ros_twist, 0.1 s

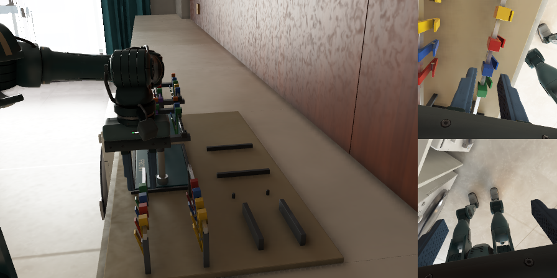R 395 -133 258, 0 0 -100, 0 -100 0, 110. L 393 275 132, 0 1 -100, -72 -70 0, 29. Base. Camera 878 -189 481, -54 75 -37, 82 58 -2

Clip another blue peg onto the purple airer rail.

right_twist: {linear: {x: 0.000, y: 0.000, z: 0.000}, angular: {x: 0.00, y: 0.00, z: 0.00}}
right_gripper: {position: 0.110}
left_twist: {linear: {x: 0.003, y: 0.011, z: -0.093}, angular: {x: 0.00, y: 0.00, z: 0.00}}
left_gripper: {position: 0.029}
cmd_vel: {linear: {x: 0.000, y: 0.000}, angular: {z: 0.00}}
